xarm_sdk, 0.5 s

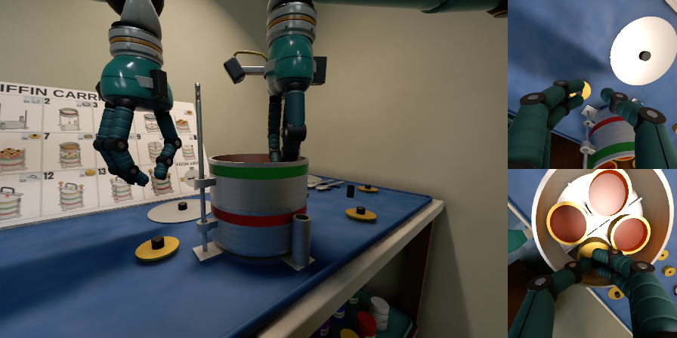R 409 -170 124, 4 0 -100, 95 -31 3, 2, tips 0 -9 144, 12 8 146, -12 12 146. L 488 12 107, 1 0 -100, 70 -71 0, 20, tips 0 19 146, 12 -18 147, -12 -19 146. Base. Head -22 9. Camera 185 -34 153, 92 -36 -16, -37 -93 0
right.set_servo_cartesian([409.2, -170.0, 124.3, 178.0, -0.4, 71.8])
right.set_gripper_position(14)
right.move_thumb(0.0, -9.4, 144.4)
right.move_index(11.5, 7.9, 145.8)
right.move_middle(-11.5, 11.6, 145.9)
left.set_servo_cartesian([488.3, 11.5, 107.2, 179.9, -0.3, 44.7])
left.set_gripper_position(138)
left.move_thumb(0.0, 19.3, 145.8)
left.move_index(11.5, -17.9, 146.5)
left.move_middle(-11.5, -18.5, 146.4)
base.move(0.0, 0.0, 0.0)
head.move(-21.5, 9.1)

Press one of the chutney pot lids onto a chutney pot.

right.set_servo_cartesian([409.5, -170.8, 123.1, 178.2, -0.2, 71.8])
right.set_gripper_position(0)
right.move_thumb(0.0, 4.7, 138.4)
right.move_index(11.5, -2.6, 141.8)
right.move_middle(-11.5, 1.1, 141.5)
left.set_servo_cartesian([489.3, 11.3, 106.5, 179.9, -0.3, 44.7])
left.set_gripper_position(140)
left.move_thumb(0.0, 19.6, 145.9)
left.move_index(11.5, -18.2, 146.6)
left.move_middle(-11.5, -18.7, 146.4)
base.move(0.1, -0.2, 0.0)
